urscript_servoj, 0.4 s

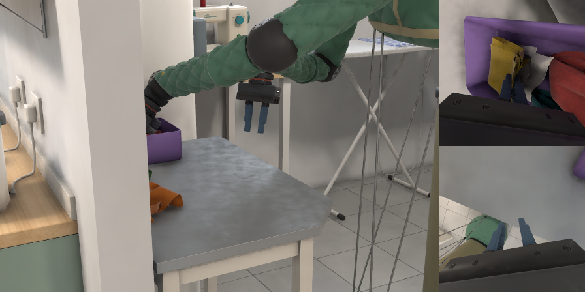R joints -1 34 -33 131 27 -91 2, 480 -145 92, 20 19 -96, 71 -71 0, 30. L joints 60 -4 -98 64 20 -73 8, 839 -258 46, 66 12 -74, -73 -13 -67, 4. Torso joints 892. Base. Camera 1019 1442 560, -25 -92 -30, -96 27 -2
servoj([-0.0238, 0.5967, -0.5757, 2.2806, 0.4765, -1.5845, 0.0401]) # right
rq_move(186) # right
servoj([1.0447, -0.0731, -1.7023, 1.1149, 0.3473, -1.2817, 0.1329]) # left
rq_move(245) # left
set_torso([0.892])
set_base([0.000, 0.000, 0.0000])

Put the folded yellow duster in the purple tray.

servoj([1.0447, -0.0719, -1.7021, 1.1171, 0.3476, -1.2832, 0.1326]) # left
rq_move(211) # left
set_base([0.000, 0.000, -0.0002])
